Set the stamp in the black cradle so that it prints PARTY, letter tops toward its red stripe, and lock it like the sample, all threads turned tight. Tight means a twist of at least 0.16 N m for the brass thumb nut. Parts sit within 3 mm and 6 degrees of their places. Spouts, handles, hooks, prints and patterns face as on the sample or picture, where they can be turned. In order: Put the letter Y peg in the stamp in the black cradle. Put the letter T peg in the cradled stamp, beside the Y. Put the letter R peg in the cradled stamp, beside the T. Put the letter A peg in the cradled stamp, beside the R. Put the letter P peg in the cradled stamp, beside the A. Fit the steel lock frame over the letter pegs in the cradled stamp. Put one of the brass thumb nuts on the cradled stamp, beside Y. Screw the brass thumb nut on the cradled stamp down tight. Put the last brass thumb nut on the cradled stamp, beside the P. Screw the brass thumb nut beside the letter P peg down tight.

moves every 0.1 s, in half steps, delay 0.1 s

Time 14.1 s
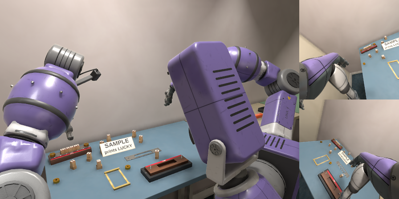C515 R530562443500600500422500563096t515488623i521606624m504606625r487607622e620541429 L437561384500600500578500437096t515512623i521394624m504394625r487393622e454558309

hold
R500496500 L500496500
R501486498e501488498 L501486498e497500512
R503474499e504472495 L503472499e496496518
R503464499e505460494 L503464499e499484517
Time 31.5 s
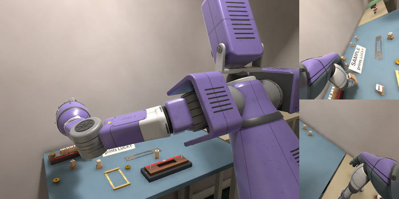C515 R607595537500600500452500588096t515488623i521606624m504606625r487607622e683561477 L437614471499600500455500411004t515467624i516440625m506456564r490458557e458569386

L608500469499592497500
L608500469498592499500
L610502468498592499500e501506521
L610502468499592497500
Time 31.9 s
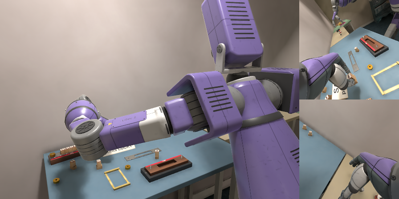C515 R607595537500600500452500588096t515488623i521606624m504606625r487607622e683561477 L458613465499600500412499452005t516467624i516440625m506455562r490457556e459570388

L608502469499590497500
L608506469499590497500
L612510469498592499500e511518547
L609512470498590499500e508500554
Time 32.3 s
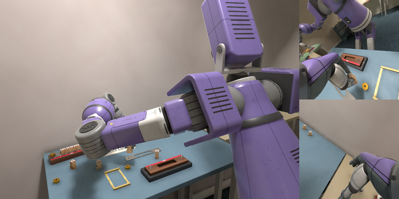C515 R607595537500600500452500588096t515488623i521606624m504606625r487607622e683561477 L481614457500600501402499519005t516467624i516440625m506455562r490457556e460573394

L607512471498590499500e504482562
L595512472498578499500e506476562
L580510476499566497500e509474562
L554508483499544497500e509480546
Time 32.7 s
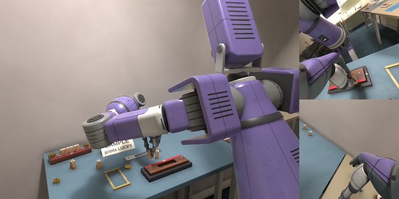C515 R607595537500600500452500588096t515488623i521606624m504606625r487607622e683561477 L506616450499600500438499579005t516467624i516440625m506455562r490457556e462569410

L526504492498522499500e506488525
L510502498
hold
L500500500501500498500
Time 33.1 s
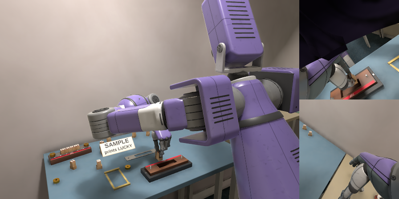C515 R607595537500600500452500588096t515488623i521606624m504606625r487607622e683561477 L512617449500600500451500587005t516467624i516440625m506455562r490457556e462568413

hold
hold
L502508501
L502514501
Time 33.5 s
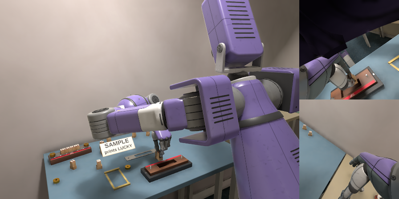C515 R607595537500600500452500588096t515488623i521606624m504606625r487607622e683561477 L512617449500600500451500587005t516467624i516440625m506455562r490457556e462568413

L503520499
L503522499
L500520500
L499516502
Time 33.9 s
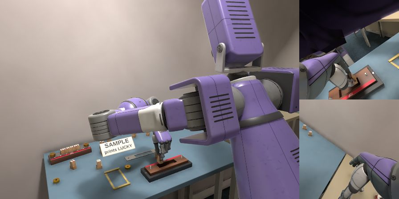C515 R607595537500600500452500588096t515488623i521606624m504606625r487607622e683561477 L512622449500600500451500587005t516467624i516440625m506455562r490457556e463570413

L500512500
L500512500
L500512500
L500512500
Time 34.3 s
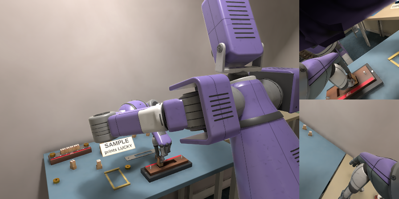C515 R607595537500600500452500588096t515488623i521606624m504606625r487607622e683561477 L512624449500600500451500587005t516467624i516440625m506455562r490457556e463571413

L500512500
L500512500
L500512500
L500512500
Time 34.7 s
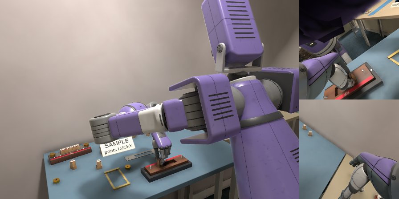C515 R607595537500600500452500588096t515488623i521606624m504606625r487607622e683561477 L512627449500600500451500587005t516467624i516440625m506455562r490457556e464572412

L500508500
L500504500
hold
hold
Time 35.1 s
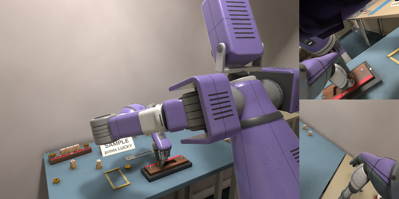C515 R607595537500600500452500588096t515488623i521606624m504606625r487607622e683561477 L512629449500600500451500587005t516467624i516440625m506455562r490457556e464573412

L500502500t501492498i501508497
L500504500t500497499i500503499
Lt500501500i500499500
Lt500501500i500498500
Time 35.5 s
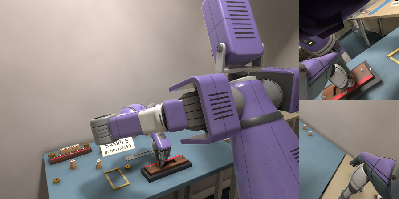C515 R607595537500600500452500588096t515488623i521606624m504606625r487607622e683561477 L512629449500600500451500587006t516468624i516440625m506455562r490457556e464573412

Lt500501500i500498500
L500498500i500499500
L500490500t500503500i500497500
L500476500t500509500i500490500m500500502r500501504
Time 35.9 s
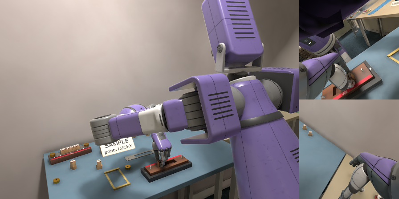C515 R607595537500600500452500588096t515488623i521606624m504606625r487607622e683561477 L512629449500600500451500587008t516470624i516438625m506455562r490457556e464573412

L500456500500498500500t499512500i499487500m500501507r500502506
L493442501499496502500m500502508r500503507e489468499
L474450503500486500500m500501508r500501506
L453468507500470500500m500500505
